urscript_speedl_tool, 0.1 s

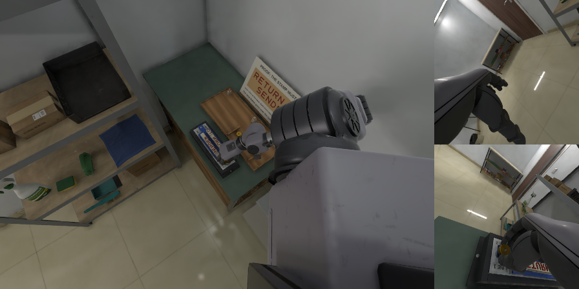R 48 894 312, -5 100 -2, -96 -6 -28, 21, tips 13 28 124, 22 62 125, 5 65 126, -12 43 56, -28 40 51. L -150 818 -325, -3 94 -34, 96 12 25, 96, tips 15 12 123, 26 -105 124, 5 -106 125, -16 -106 122, -40 -102 103. Base. Head -83 66. Camera 1750, 0 91 41, 100 0 0

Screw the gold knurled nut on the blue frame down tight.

speedl(in_tool([0.000, 0.000, 0.000, 0.00, 0.00, 0.00]), a=5) # right
rq_move(201) # right
set_thumb([0.000, -0.021, 0.000]) # right
set_index([0.000, 0.022, 0.001]) # right
set_middle([0.000, 0.020, 0.000]) # right
set_ring([0.000, 0.000, 0.000]) # right
set_little([0.000, 0.000, 0.000]) # right
speedl(in_tool([0.000, 0.000, 0.000, 0.00, 0.00, 0.00]), a=5) # left
rq_move(0) # left
set_thumb([0.000, 0.000, 0.000]) # left
set_index([0.000, 0.000, 0.000]) # left
set_middle([0.000, 0.000, 0.000]) # left
set_ring([0.000, 0.000, 0.000]) # left
set_little([0.000, 0.000, 0.000]) # left
set_base([0.000, 0.000, 0.00])
set_head([0.00, 0.00])
